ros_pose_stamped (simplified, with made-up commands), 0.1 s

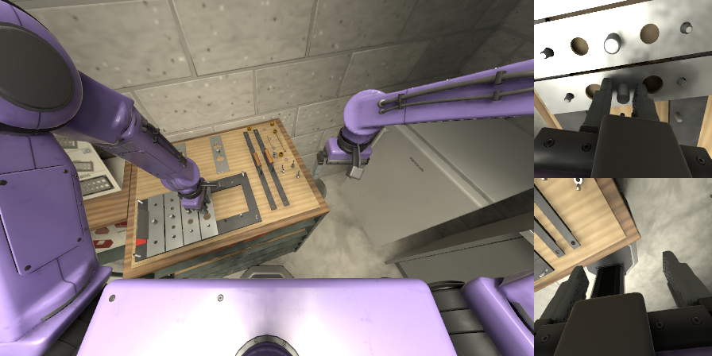R 406 -196 197, 0 0 -100, 0 -100 0, 94. L 373 223 36, 0 0 -100, 100 -4 0, 28. Base. Head 0 58. Camera 119 0 630, 53 0 -85, 0 -100 0
right_pose: {position: {x: 0.4062, y: -0.1955, z: 0.1974}, orientation: {x: -1.000, y: -0.001, z: 0.000, w: 0.000}}
right_gripper: {position: 0.0940}
left_pose: {position: {x: 0.3726, y: 0.2228, z: 0.0358}, orientation: {x: 0.720, y: 0.694, z: -0.001, w: 0.001}}
left_gripper: {position: 0.0283}
base: {forward: 0.0000, left: 0.0000, turn_left: 0.000}
head: {pan: -0.002, tilt: 1.012}

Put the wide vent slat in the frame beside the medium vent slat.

right_pose: {position: {x: 0.4063, y: -0.1954, z: 0.1974}, orientation: {x: -1.000, y: -0.001, z: -0.001, w: 0.000}}
left_pose: {position: {x: 0.3757, y: 0.2228, z: 0.0527}, orientation: {x: 0.720, y: 0.694, z: -0.001, w: 0.001}}
left_gripper: {position: 0.0343}
